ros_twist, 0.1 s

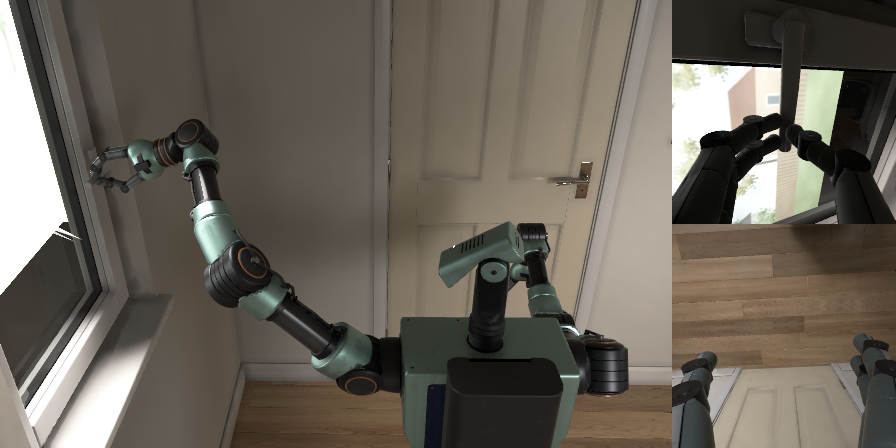R 656 -237 887, 0 0 -100, 0 100 0, 126, tips 0 -75 146, 12 74 147, -12 74 147. L 308 796 1477, 1 94 -34, 0 -34 -94, 3, tips 0 10 145, 12 -9 147, -12 -9 147. Camera -890 226 2039, 87 5 -49, 4 -100 -3

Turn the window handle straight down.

right_twist: {linear: {x: 0.000, y: 0.000, z: 0.000}, angular: {x: 0.00, y: 0.00, z: 0.00}}
right_gripper: {position: 0.126}
right_thumb: {thumb_x: 0.000, thumb_y: 0.000, thumb_z: 0.000}
right_index: {index_x: 0.000, index_y: 0.000, index_z: 0.000}
right_middle: {middle_x: 0.000, middle_y: 0.000, middle_z: 0.000}
left_twist: {linear: {x: 0.005, y: 0.030, z: 0.001}, angular: {x: -0.01, y: 0.00, z: 0.04}}
left_gripper: {position: 0.003}
left_thumb: {thumb_x: 0.000, thumb_y: 0.000, thumb_z: 0.000}
left_index: {index_x: 0.000, index_y: 0.000, index_z: 0.000}
left_middle: {middle_x: 0.000, middle_y: 0.000, middle_z: 0.000}
